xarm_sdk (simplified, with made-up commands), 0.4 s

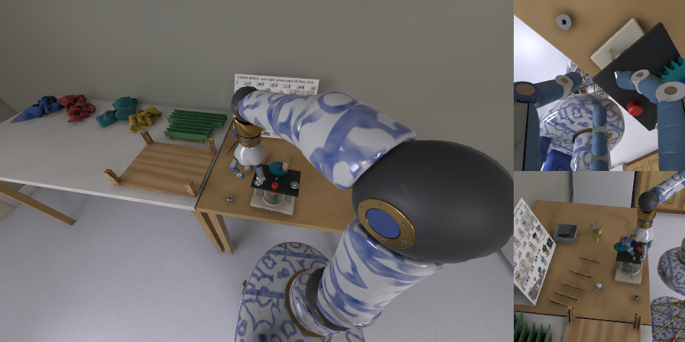R 363 216 175, 0 0 -100, 17 -98 0, 44, tips 0 -30 147, 26 15 146, -26 15 146. Base. Camera 16 159 624, 63 7 -77, 11 -99 0
arm.set_servo_cartesian([362.9, 216.2, 175.4, 179.8, 0.1, 9.9])
arm.set_gripper_position(265)
arm.move_thumb(0.0, -30.1, 146.5)
arm.move_index(26.3, 14.9, 146.2)
arm.move_middle(-25.9, 15.3, 146.4)
base.move(0.0, 0.0, 0.0)

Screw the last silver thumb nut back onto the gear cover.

arm.set_servo_cartesian([363.3, 296.5, 138.1, 180.1, -0.2, 43.9])
arm.set_gripper_position(266)
arm.move_thumb(0.0, -30.7, 146.6)
arm.move_index(26.4, 15.0, 146.1)
arm.move_middle(-26.1, 15.3, 146.3)
base.move(-0.2, 0.1, 0.0)
